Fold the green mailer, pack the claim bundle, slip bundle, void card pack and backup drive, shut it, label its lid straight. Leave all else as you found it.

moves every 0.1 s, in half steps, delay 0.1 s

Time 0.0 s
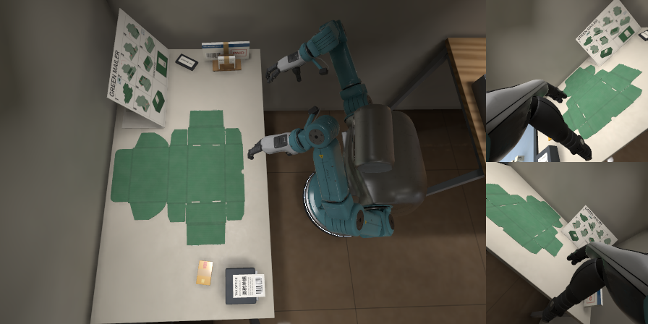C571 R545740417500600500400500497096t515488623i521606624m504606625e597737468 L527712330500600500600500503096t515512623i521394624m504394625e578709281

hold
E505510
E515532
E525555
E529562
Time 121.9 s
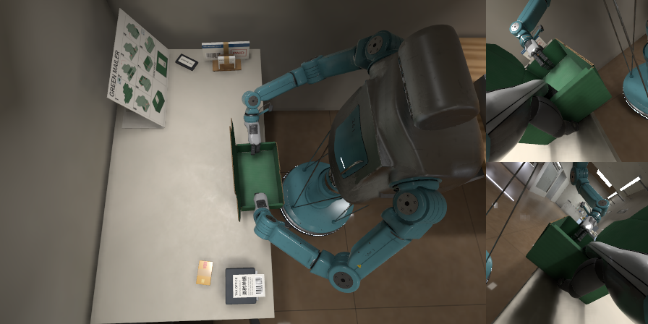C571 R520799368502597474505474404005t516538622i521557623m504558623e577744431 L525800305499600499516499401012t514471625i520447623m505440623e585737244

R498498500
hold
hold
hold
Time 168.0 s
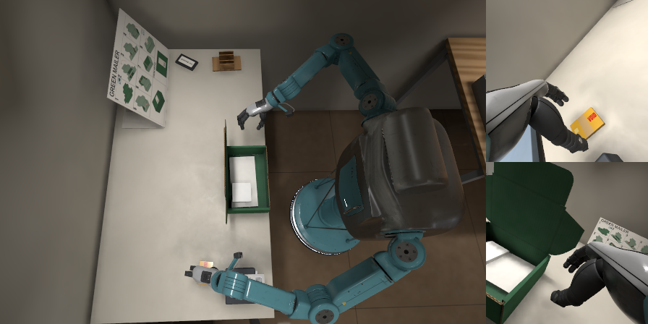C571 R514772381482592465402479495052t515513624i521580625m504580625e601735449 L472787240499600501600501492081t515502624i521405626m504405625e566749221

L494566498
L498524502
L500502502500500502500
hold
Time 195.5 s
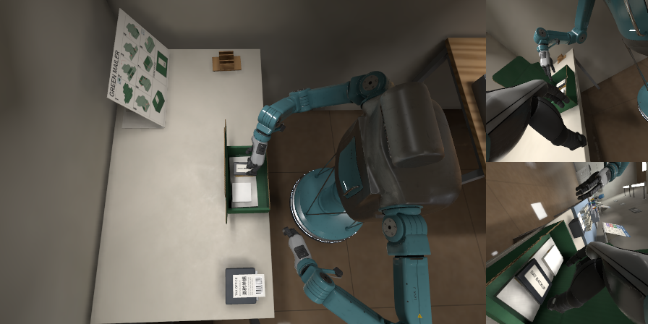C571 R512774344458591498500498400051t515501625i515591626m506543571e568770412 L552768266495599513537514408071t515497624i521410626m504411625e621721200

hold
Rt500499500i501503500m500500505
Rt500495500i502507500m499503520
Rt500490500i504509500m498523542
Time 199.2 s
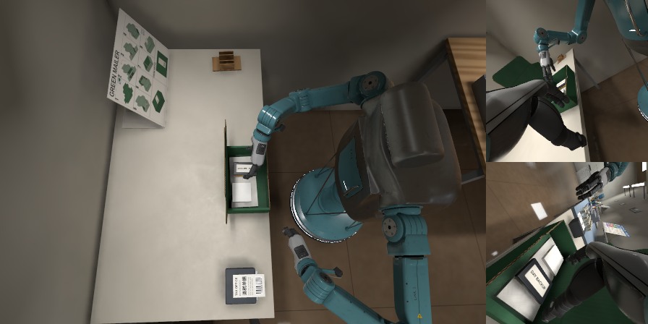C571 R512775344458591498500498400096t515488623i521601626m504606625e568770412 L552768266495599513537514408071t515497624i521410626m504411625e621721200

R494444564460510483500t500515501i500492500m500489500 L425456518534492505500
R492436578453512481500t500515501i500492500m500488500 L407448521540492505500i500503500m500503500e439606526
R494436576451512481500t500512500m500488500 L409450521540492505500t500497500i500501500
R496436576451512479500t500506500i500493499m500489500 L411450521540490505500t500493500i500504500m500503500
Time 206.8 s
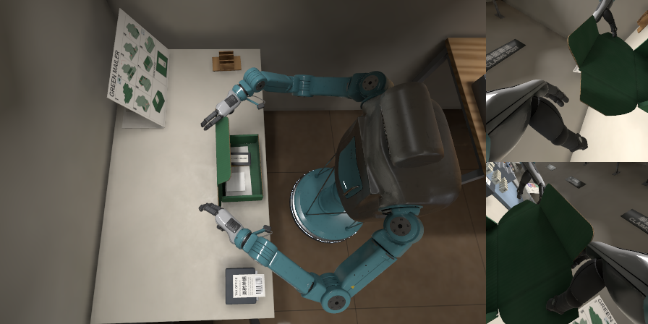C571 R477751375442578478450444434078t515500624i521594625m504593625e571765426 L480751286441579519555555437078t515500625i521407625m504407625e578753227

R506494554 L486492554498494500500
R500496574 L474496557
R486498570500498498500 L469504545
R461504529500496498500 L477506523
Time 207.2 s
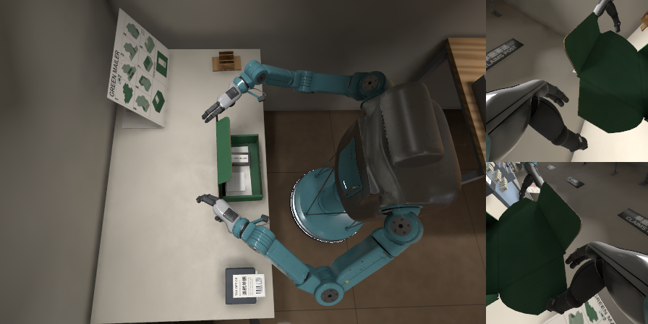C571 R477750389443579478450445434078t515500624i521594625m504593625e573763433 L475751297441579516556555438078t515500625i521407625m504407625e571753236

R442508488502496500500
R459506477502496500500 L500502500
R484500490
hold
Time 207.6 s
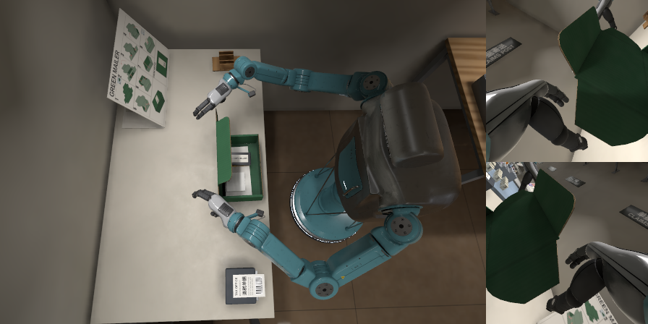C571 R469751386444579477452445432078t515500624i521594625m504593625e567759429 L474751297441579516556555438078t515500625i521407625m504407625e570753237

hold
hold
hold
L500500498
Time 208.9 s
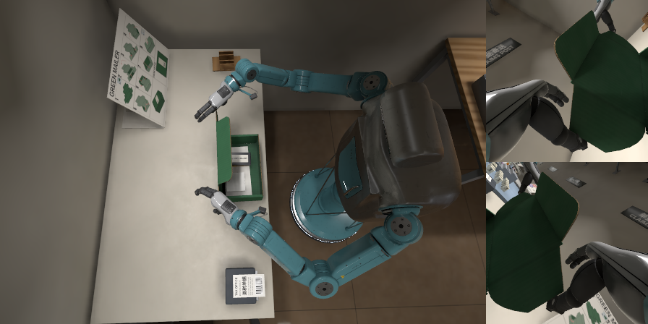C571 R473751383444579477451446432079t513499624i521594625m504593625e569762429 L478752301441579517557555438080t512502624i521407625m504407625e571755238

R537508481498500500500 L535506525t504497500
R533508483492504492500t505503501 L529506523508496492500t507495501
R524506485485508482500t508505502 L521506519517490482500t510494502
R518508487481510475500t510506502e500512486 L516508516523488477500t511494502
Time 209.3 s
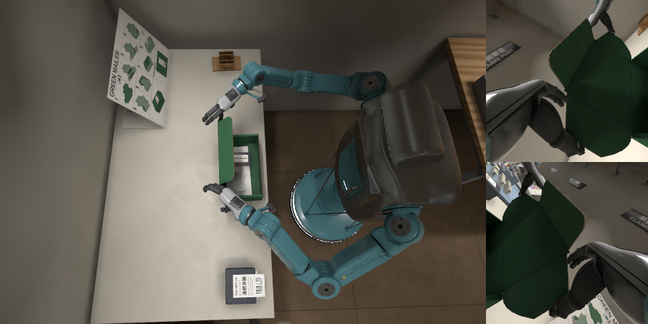C571 R480752381447581475447445436082t509497623i521594625m504593625e573765431 L485752304445582519561554442080t511503623i521407626m504407625e573758238

R514508488481512473500t510506502 L516506514523488475500t510494502
R517508482485506476500t509506501 L517506519517494478500t507494501
R521508475491498482500t507506501 L517508529510504484500i501500500
R523508463498490488500t505506501i501499501 L517508537502510488500
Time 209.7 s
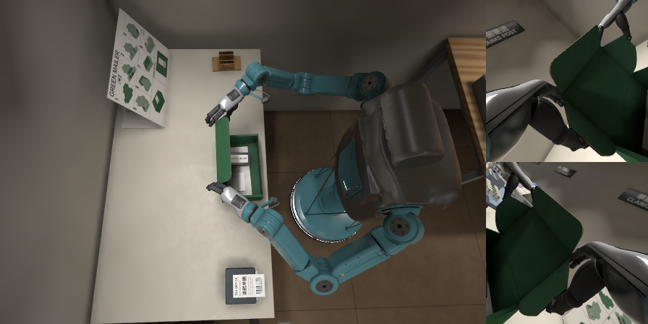C571 R484753378459586469436449443079t517500624i520594625m504593625e572766429 L488753308456586526571551451076t518498625i520407625m504407625e572760240

R523508455502486492500 L517506545498514492500t501498500
R519506451502484494500t502503500 L513506550498514496500
R513506454502486498500 L509506548498512498500t501497500
R507506468t500502500 L505504532500508498500t500496500
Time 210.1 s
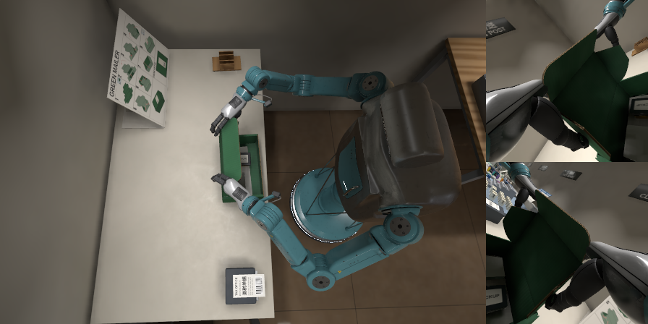C571 R489755368468588466440453436078t518500625i521594626m504593625e570765426 L492755318464588530568547443078t517500624i521407625m504407625e569759245

Rt498505500i500498500m500498500
Rt497505501 L500500504
Ri500498500m500498500 Lt501497501
Rt500503500
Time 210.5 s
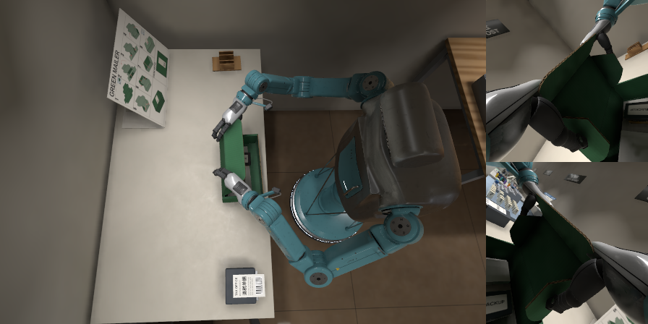C571 R489755367468588466440453435075t515502625i521592626m504592625e570766425 L492755320465588531567547442078t516500624i521407625m504407625e569759245

hold
R502502498498494500500t501502500 L502502502502504502500t501497500
R510506494494482504500t501501500i500501500 L514506504506516506500
R516510494490472508500 L524512505510526510500
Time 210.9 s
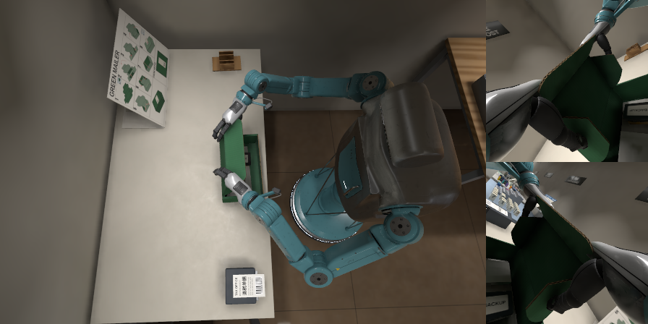C571 R490756366469587462445451433076t515501624i521592626m504591625e570766425 L494756320465587534563549440077t515499624i521407625m504407625e570760244

R524516497488466510500 L528518505512532512500
R526524501488464510500t500502500 L528524505512534510500
R526532503490464506500 L528534501508534504500
R526540503494466502500 L526544501504532502500t501498501
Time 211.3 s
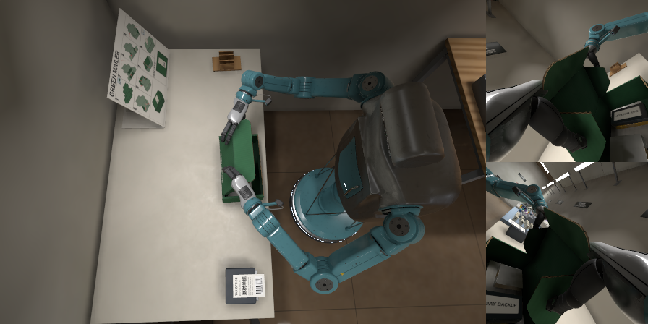C571 R497761365478582447468442425077t515500624i521593626m504591625e573768426 L501761321471582549542557430077t516499624i521406625m504407625e575762240

R522546503500468500500m500501500 L520548501500530500500
R518548503504472498500 L518550501496528498500t501499501
R514548504510476498500 L514546498490522496500t500499500i500503501
R514542504516482496500 L514540498484516494500t500501500
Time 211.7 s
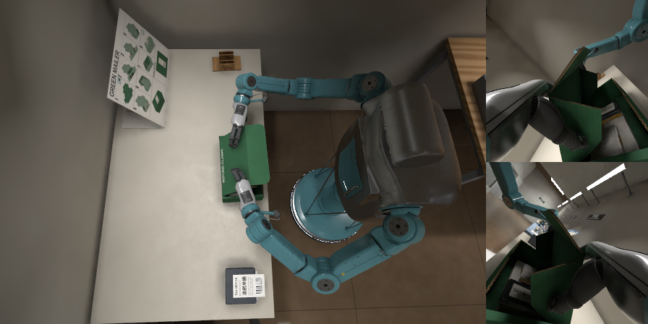C571 R501771366489584448483446417078t515500624i521594625m504592625e572768425 L505771321481585550529553421079t516500625i521405625m504407625e576764240

R516526504526492495500 L516524498474508489500t499497500i500504501m500501500
R520514507534498493500t500501500 L518512499466502487500t500493501i500506501m500502500
R520508507538500493500 L518508497464500487500
R514510506534500493500t500499500m500501500 L516510496468500489500t500495500
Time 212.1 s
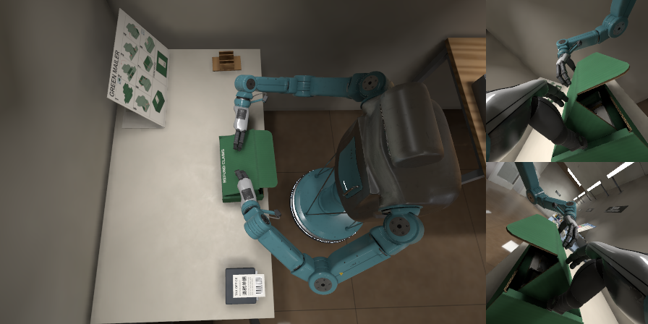C571 R505774368494595470483469406078t515501624i521595625m504592625e570765427 L509774320490595529531531410073t515495625i521407626m504408625e572758240

R506506504 Lt500497500i500505500m500501500
R502502502506500498500 L502502498494500498500t500505499i501500499m500498500
Lt500506499
Ri501497500
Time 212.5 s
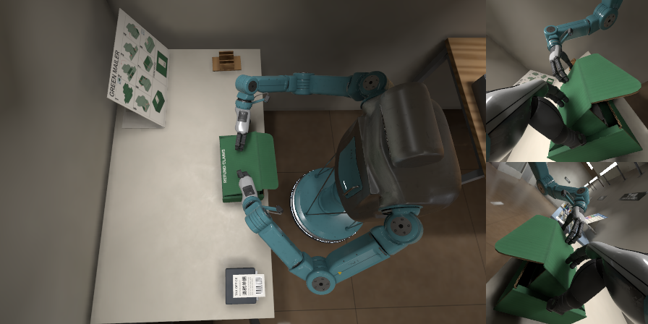C571 R506775369495597475482474405079t515500624i521595625m504593625e569763428 L510775319492597524532526409076t515498625i521406625m504407625e570756240

R494490500504498500500 L500488498
R472460499514492498500 L502452492500498500500
R450440493524486499500i500498500 L508418490500494500500
R439452474526486503500 L520408503498488500500
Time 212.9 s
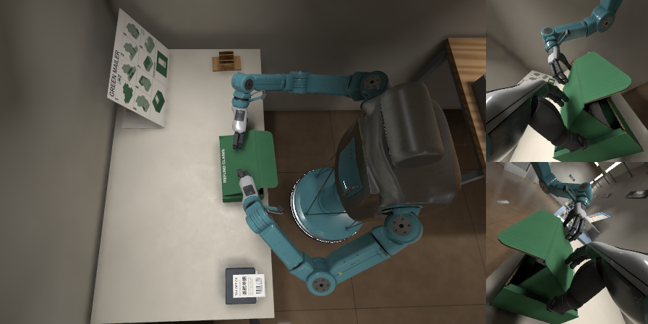C571 R500768369497599484487484402078t515500624i522592625m504593625e561754423 L510766318491597524534526409078t515500624i521406625m504407625e569752239

R439482454522488509500i499500500 L533412519498480500500
R444512438514490514500i500501500 L545418533498472500500
R446532428509492518500 L549430543498466498500
R448542426507492520500i500501500 L540454557500460498500
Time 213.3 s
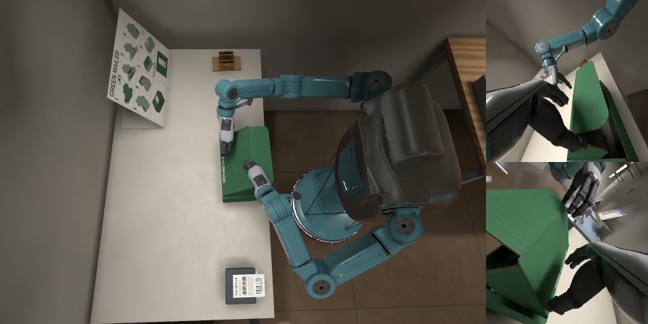C571 R486770355488599496497496400078t515500624i521593625m504593625e552744409 L520747326486597519554524419078t515500624i522406625m504407625e564745240

R454544429505492520500 L530482571500454500500
R470548441504494514500 L518510581500452500500
R487552456502498510500 L510524574502458500500
R501554470502500506500 L503518544502476500500
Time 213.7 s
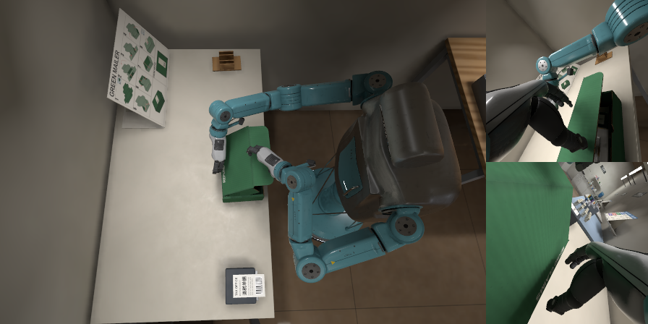C571 R481779345480598498501498400078t515500624i521593625m504593625e550743397 L523748340482597515575524438078t515500624i522406625m504407625e558744254

R507548478
R504526488
R502508496
hold
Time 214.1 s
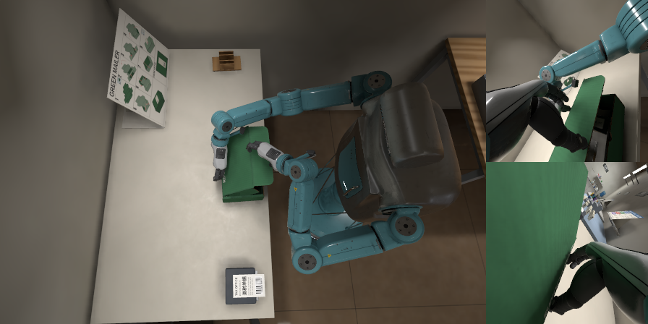C571 R481785342479598499501499400078t515500624i521593625m504593625e552746396 L523749341481597514577524441078t515500624i522406625m504407625e557744256

hold
Rt500501501 L484496500
L470496499
L484516500e502502494
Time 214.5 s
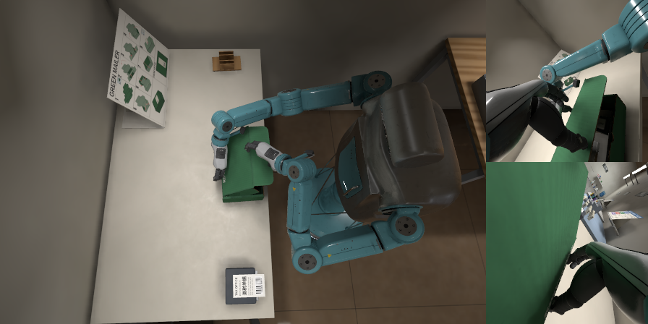C571 R481785342479598499501499400078t515500625i521593625m504593625e552746396 L519749341481597515577524441078t515500624i522406625m504407625e557743256

Rt501501500 L506540498500498500500
L514550498502496502500
L512550500502498504500
Rt501500500 L502542498504498506500t499499500
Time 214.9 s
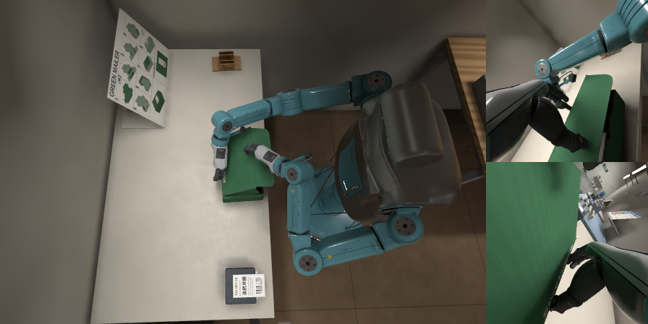C571 R482785342479598499501499400077t515501625i521593625m504593625e552746396 L522758341480597515578525442079t516501624i522406625m504407625e560749254

L490534496506496506500
Rt501499500i501501501 L482530495506496508500
L478528495506496508500
L474526495506496508500t498497501
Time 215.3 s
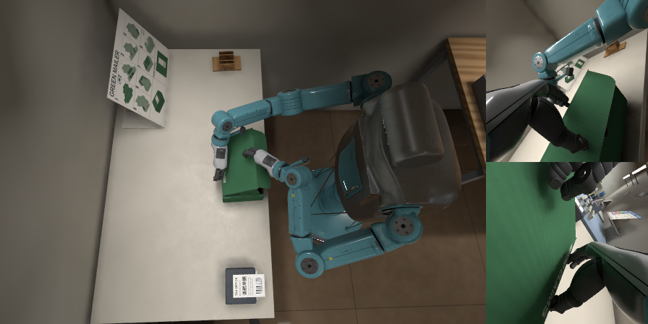C571 R482785342479598499501499400078t515500625i521595626m504593625e552746396 L518765340474595518578532446081t517502624i522406625m504407625e563754252

L472524493506496508500t497496501
Ri500499500 L472522493506498510500t497495501
L476518495504498510500t496494501
Rt502500499i500498499 L488518496504500508500t496493501
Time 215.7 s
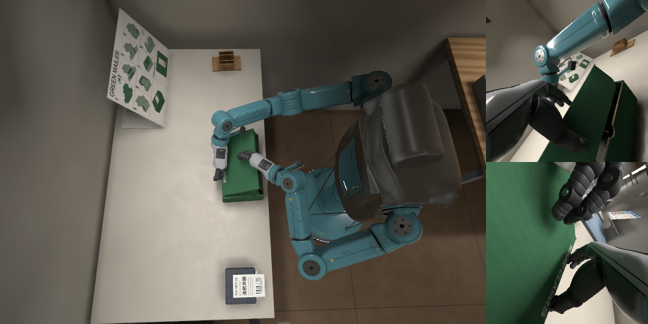C571 R482785342479598499501499400078t515500625i521594626m504593625e552746396 L514768340468592521577538449081t517503624i522406625m504407625e566758250

L500520498504500506500t495493501
L508522498504500506500t496493500
Rt502499500i501500500 L510522500506500508500t496494500
L510518500504500508500
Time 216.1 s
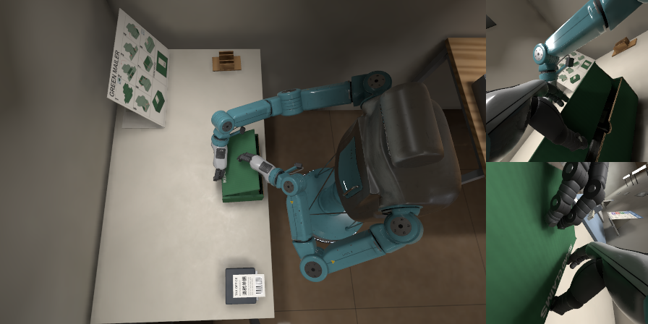C571 R481785342479598499501499400077t515501624i521592625m504593625e552746396 L516772340464590524575543450076t514498625i522406625m504407625e569762249

Ri501501500 L508512498504500506500
L506506500i500501501
Rt501499500 L502502500t498498500
Ri501501500 Lt498499500
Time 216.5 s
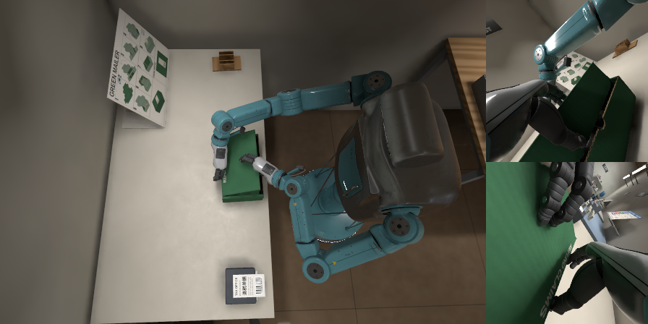C571 R481785342479598499501499400078t515500624i521593625m504593625e552746396 L517773340462589525575545451077t514498625i521405625m504407625e571764248

Li500503501
Rt501499501 L500502500t499499500
L502508500498500500500t499500500i500503500
L506512502496500496500i500503500
Rt502500500 L512514504490496486500i500504500
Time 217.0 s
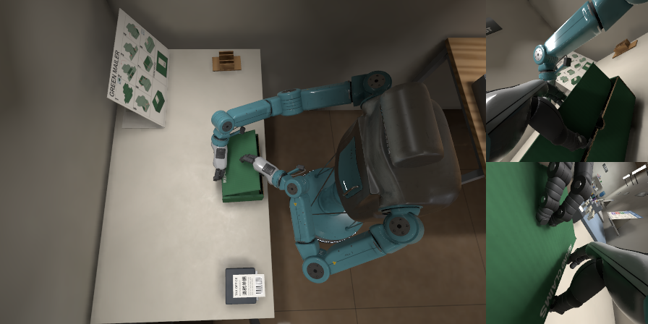C571 R481785342479598499501499400079t515499625i521593625m504593625e552746396 L517774340463590524575544451079t515499625i521405625m504407625e571765248

L516512506485492478500e473480527
L516516506483492471500i500506501
L514516502483492471500t501500500
Rt499501500i499500500 L512516500483492471500t501501500
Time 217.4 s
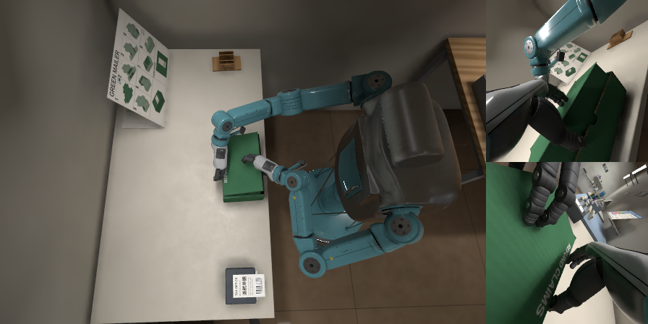C571 R482785342479598499501499400079t516500625i522593625m504593625e552746396 L520777340477596514584526452077t513498625i521406625m504406625e566761255

R500500500 L508512500485492474500t502501500
L504510502487494476500t501501500i501504500m500502500
L502508502489494480500i501503500
L502508502492496486500
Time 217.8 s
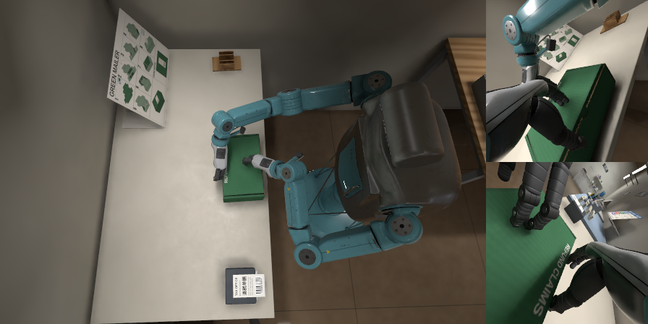C571 R482785342479598499501499400078t516500625i521593625m504593625e552746396 L523779340495600502589506455076t515499625i521410626m504405625e562758261

L500508500496498492500i500499500m500503500
Li500497500
hold
Li500498500
